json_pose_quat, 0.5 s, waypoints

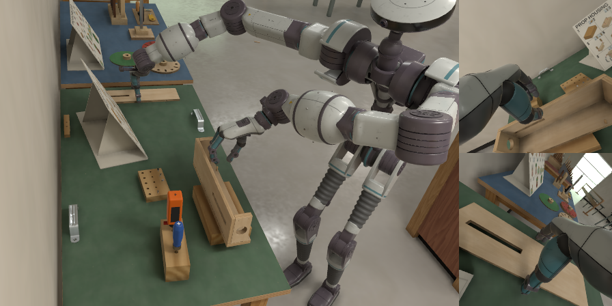R 395 -1017 826, -2 2 -100, -46 -89 -1, 119, tips 21 -14 151, 30 124 155, 6 129 155. L 628 -204 1049, 19 -10 -98, -88 42 -22, 31, tips 21 -32 153, 30 -83 155, 6 -83 154. Base. Camera 1465 514 1888, -62 -51 -60, -70 70 13
{"right": {"position": [0.395, -1.017, 0.826], "rotation": [0.007, -0.971, 0.239, 0.010], "gripper": 0.119, "thumb": [0.021, -0.014, 0.151], "index": [0.030, 0.124, 0.155], "middle": [0.006, 0.129, 0.155]}, "left": {"position": [0.628, -0.204, 1.049], "rotation": [0.056, -0.531, 0.840, -0.094], "gripper": 0.031, "thumb": [0.021, -0.032, 0.153], "index": [0.030, -0.083, 0.155], "middle": [0.006, -0.083, 0.154]}, "base": [0.000, 0.000, 0.000]}

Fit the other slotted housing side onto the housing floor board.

{"right": {"position": [0.394, -1.017, 0.810], "rotation": [0.003, -0.971, 0.240, 0.008], "gripper": 0.107, "thumb": [0.021, -0.003, 0.153], "index": [0.030, 0.123, 0.155], "middle": [0.006, 0.125, 0.155]}, "left": {"position": [0.627, -0.204, 1.049], "index": [0.030, -0.084, 0.154], "middle": [0.006, -0.084, 0.155]}}
